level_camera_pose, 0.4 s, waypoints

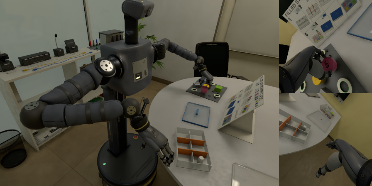R 76 530 418, 0 100 0, 90 0 -43, 96, tips 15 -12 123, 21 106 124, 4 106 125, -13 107 122, -28 104 102. L 559 633 1155, 0 100 0, -73 0 68, 32, tips 15 -13 124, 15 -78 125, 6 -44 69, -10 -40 61, -21 -40 55. Base. Camera 705, 1 52 85, 100 -2 0
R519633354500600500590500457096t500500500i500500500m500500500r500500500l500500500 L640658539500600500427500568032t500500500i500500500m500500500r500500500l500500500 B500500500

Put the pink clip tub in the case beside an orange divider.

L635645528501600500428500569018t500488498i501512498m500500496r500499496l500499497
